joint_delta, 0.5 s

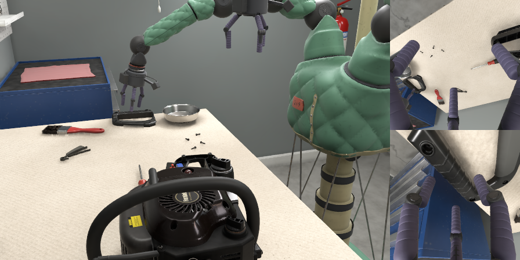R joints 15 64 14 38 -28 48 4, 744 -362 51, 20 -9 -98, 10 99 -7, 62. L joints -12 8 16 101 -23 61 24, 470 157 338, 0 0 -100, 0 100 0, 102. Torso joints 340. Camera 895 1092 504, -26 -89 -36, -96 28 -1

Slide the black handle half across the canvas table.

R508544492473495485499500
